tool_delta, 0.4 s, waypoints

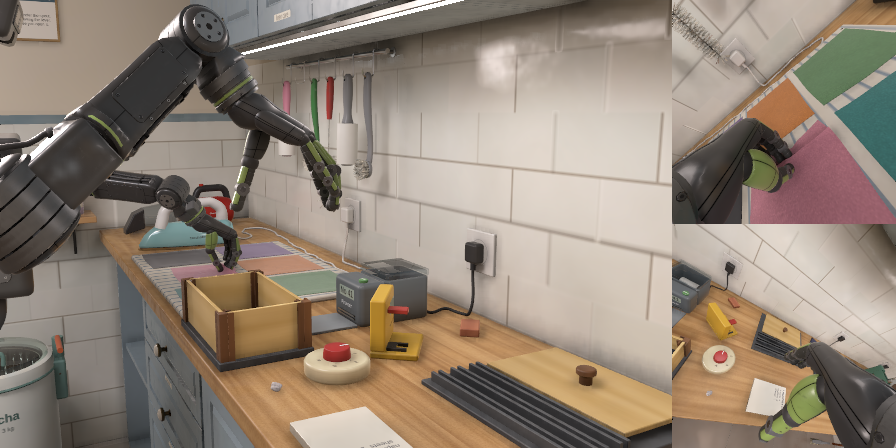R -67 113 832, -1 100 0, 98 1 19, 96, tips 15 -12 123, 21 106 124, 4 106 125, -13 107 122, -28 104 102. L -279 377 1582, 4 100 3, -90 5 -44, 7, tips 15 -38 123, 21 -59 125, 4 -60 125, -13 -61 122, -27 -63 109. Base. Camera 406, 0 17 99, 100 1 0

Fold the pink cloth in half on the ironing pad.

R501501500500500499500 L499501503499500500521t500515501i501491501m500494500r500496500l500496500 B501500500
